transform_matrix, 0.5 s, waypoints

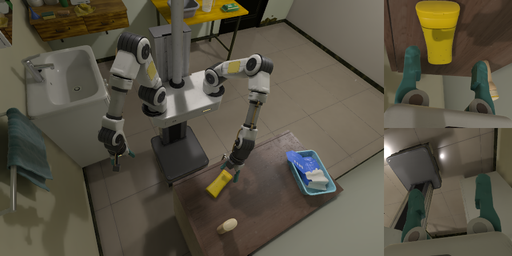R 269 -400 957, 0 0 -100, 0 -100 0, 72. L 510 27 892, 24 -31 -92, 97 17 19, 72. Camera 696 -326 1741, -48 30 -83, 43 90 7
right matrix: 1.000 0.001 -0.002 0.269 0.001 -1.000 0.002 -0.400 -0.002 -0.002 -1.000 0.957; gripper: 0.072
left matrix: -0.095 0.966 0.239 0.510 0.935 0.169 -0.312 0.027 -0.342 0.194 -0.920 0.892; gripper: 0.072

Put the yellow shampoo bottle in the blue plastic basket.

right matrix: 1.000 0.001 -0.001 0.269 0.001 -1.000 0.001 -0.400 -0.001 -0.001 -1.000 0.957
left matrix: -0.330 0.931 0.155 0.496 0.852 0.364 -0.376 0.037 -0.407 0.008 -0.913 0.872
